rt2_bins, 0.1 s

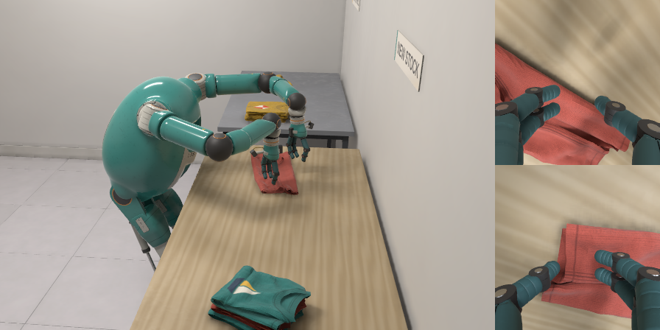R 493 -97 59, 1 4 -100, -56 83 3, 40, tips 0 -29 145, 12 28 147, -12 28 147. L 578 70 94, 9 0 -100, 73 -68 7, 40, tips 0 29 146, 12 -28 147, -12 -28 147. Base. Camera 863 -2032 945, -22 90 -39, 97 24 1

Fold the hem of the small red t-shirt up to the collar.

0 126 127 128 129 130 117 174 128 128 128 128 128 128 128 128 128 129 121 127 130 131 117 174 128 128 128 128 128 128 128 128 128 128 128 128
